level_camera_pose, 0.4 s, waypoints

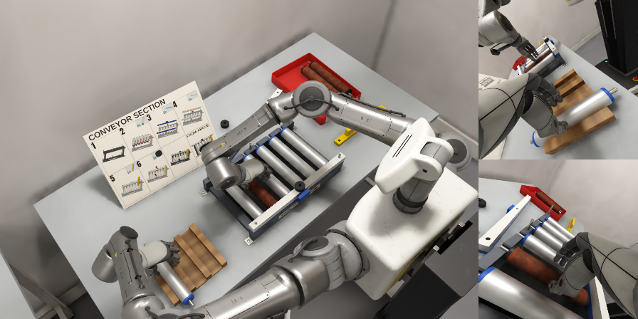R 10 1212 772, 9 99 9, 76 -12 64, 41, tips 14 22 134, 25 79 135, 6 79 135, -11 80 131. L -261 1222 470, 3 100 3, -76 5 -65, 42, tips 14 -22 134, 25 -80 135, 6 -80 135, -11 -80 132. Base. Camera 1303, -2 82 58, 100 3 0
R503803443509599509576488564041t500500500i500500500m500500500r500500500 L435806367503600503424505435042t500500500i500500500m500500500r500500500 B500500500

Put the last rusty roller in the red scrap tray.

R503803443509599508576488564041i500501500 L435805368503600503424505435042
